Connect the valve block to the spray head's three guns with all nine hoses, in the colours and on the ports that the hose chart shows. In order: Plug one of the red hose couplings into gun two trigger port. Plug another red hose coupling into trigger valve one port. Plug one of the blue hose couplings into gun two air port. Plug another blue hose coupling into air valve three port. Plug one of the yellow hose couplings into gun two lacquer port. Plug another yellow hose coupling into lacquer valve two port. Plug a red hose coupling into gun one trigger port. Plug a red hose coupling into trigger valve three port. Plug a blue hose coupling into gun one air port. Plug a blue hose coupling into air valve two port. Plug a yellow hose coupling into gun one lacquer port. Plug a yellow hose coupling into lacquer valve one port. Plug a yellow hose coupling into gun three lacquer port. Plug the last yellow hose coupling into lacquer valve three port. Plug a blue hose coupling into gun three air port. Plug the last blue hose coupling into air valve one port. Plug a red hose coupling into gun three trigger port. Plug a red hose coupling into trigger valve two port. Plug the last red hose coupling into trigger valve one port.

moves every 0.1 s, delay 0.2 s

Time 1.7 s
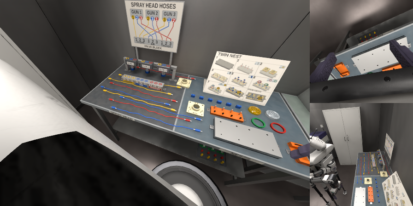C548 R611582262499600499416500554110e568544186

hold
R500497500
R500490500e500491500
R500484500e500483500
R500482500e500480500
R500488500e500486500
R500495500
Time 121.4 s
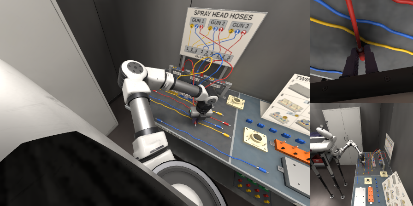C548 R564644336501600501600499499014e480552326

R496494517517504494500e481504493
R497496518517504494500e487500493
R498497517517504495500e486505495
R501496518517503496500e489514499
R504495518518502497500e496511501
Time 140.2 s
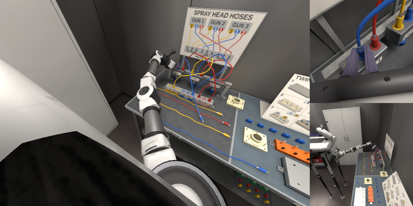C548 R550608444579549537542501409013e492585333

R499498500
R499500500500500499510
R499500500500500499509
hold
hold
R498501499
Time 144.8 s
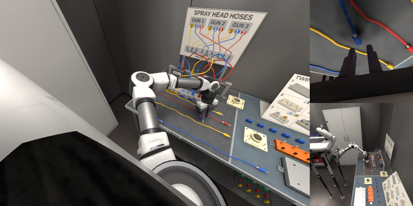C548 R580641341514596476596493527022e486567331

R499500501511497506500e507483499
R498501503514496508500
R498502503515495509500
R498504503513496508500
R498508504509497505500
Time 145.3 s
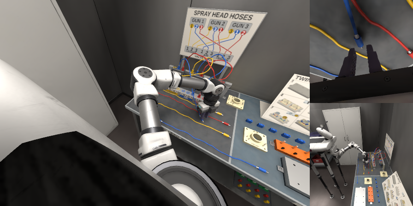C548 R579641342507599491595496531022e489560331

R498513506505498503500
R498515505
R498513504
R499508503
hold
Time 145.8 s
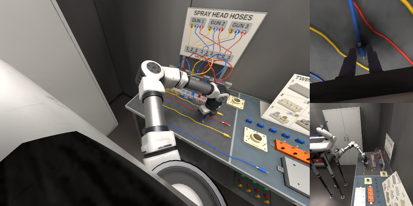C548 R578646344498600505594500535022e495556331

R500500500
R500500500501500500478
R500500500
R500500500500500500500
hold
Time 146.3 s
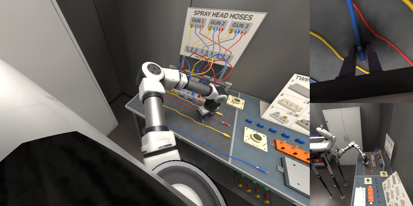C548 R578649345498600506594500535022e495557331

hold
hold
hold
hold
R500488499500501500500
R498476499501502499500
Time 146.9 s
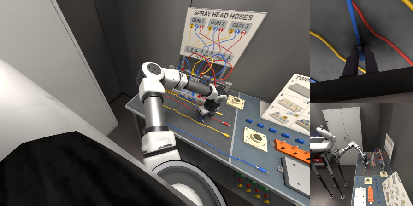C548 R578649345498600506594500535014e495557331

R493473502505507497500
R489476505508511495500
R486483508509514494500e470491489
R485489508509514494500e467504491
R486492508509514494500e465514492
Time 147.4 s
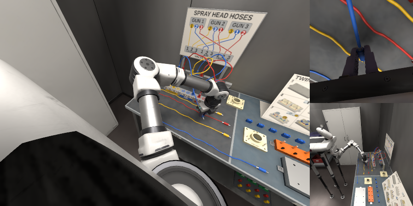C548 R575638346503599512596493526014e488551328

R486493509510514494500e465510489
R486493509510514494500
R486493509510514494500
R486493510510515494500
R487493511510515494500
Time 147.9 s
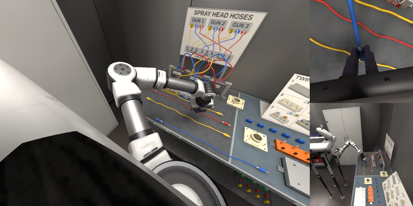C548 R568633351519594527598481498014e470553322

R487493513510514494500
R488493515510514494500
R489493518510514494500
R489493521510514495500
R490493526510514495500
